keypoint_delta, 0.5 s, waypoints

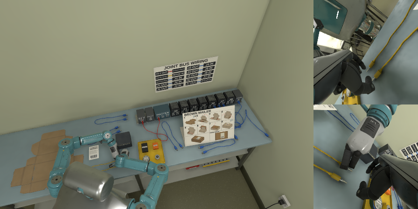R -297 1415 626, 13 99 1, -7 0 100, 17, tips 17 25 106, 17 69 107, 6 43 74. L -361 1441 654, 32 94 8, -25 0 97, 14, tips 17 -26 107, 17 -68 108, 6 -43 74. Base. Camera 1492, -4 78 63, 100 5 0

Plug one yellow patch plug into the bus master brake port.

R500500500501500496500500505t500500500i500500500m500500499 L501553494498500506502500498t500501499i500500500m500500500
